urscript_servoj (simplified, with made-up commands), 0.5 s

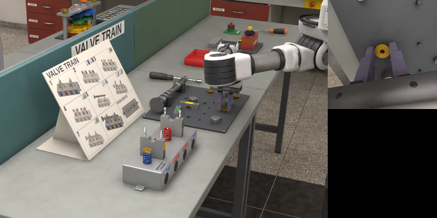R joints -52 88 101 138 -81 -83 5, 543 -97 885, -1 -1 -100, 100 -3 -1, 24. Torso joints 690. Base. Camera 146 1753 1671, 30 -87 -39, -94 -34 3
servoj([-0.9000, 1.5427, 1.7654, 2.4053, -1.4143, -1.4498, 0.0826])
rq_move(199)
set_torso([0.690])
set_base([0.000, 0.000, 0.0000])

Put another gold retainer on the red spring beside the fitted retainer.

servoj([-0.9946, 1.5877, 1.6646, 2.4277, -1.5188, -1.4850, 0.1649])
rq_move(255)
set_base([0.000, 0.000, -0.0001])
